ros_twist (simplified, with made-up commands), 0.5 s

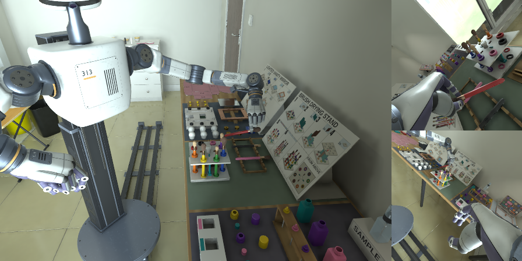R 400 -299 274, -15 9 -98, 50 87 0, 33, tips 16 23 124, 24 71 125, 6 71 125, -10 40 66, -21 39 59. L 517 453 130, 18 -13 -98, -45 87 -20, 0, tips 15 -35 124, 16 -57 126, 6 -44 65, -10 -41 58, -21 -41 53. Base. Camera 912 -441 680, -54 67 -51, 78 62 -1

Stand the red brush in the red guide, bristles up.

right_twist: {linear: {x: 0.000, y: 0.000, z: 0.000}, angular: {x: 0.00, y: 0.00, z: 0.00}}
right_gripper: {position: 0.033}
right_thumb: {thumb_x: 0.000, thumb_y: 0.000, thumb_z: 0.000}
right_index: {index_x: 0.000, index_y: 0.000, index_z: 0.000}
right_middle: {middle_x: 0.000, middle_y: 0.000, middle_z: 0.000}
right_ring: {ring_x: 0.000, ring_y: 0.000, ring_z: 0.000}
right_little: {little_x: 0.000, little_y: 0.000, little_z: 0.000}
left_twist: {linear: {x: -0.106, y: -0.123, z: 0.132}, angular: {x: 0.01, y: -0.92, z: -0.61}}
left_gripper: {position: 0.000}
left_thumb: {thumb_x: 0.002, thumb_y: -0.001, thumb_z: 0.001}
left_index: {index_x: 0.000, index_y: 0.000, index_z: 0.000}
left_middle: {middle_x: 0.000, middle_y: -0.002, middle_z: -0.004}
left_ring: {ring_x: -0.002, ring_y: -0.001, ring_z: -0.003}
left_little: {little_x: -0.001, little_y: -0.003, little_z: -0.004}
cmd_vel: {linear: {x: 0.000, y: 0.000}, angular: {z: 0.000}}
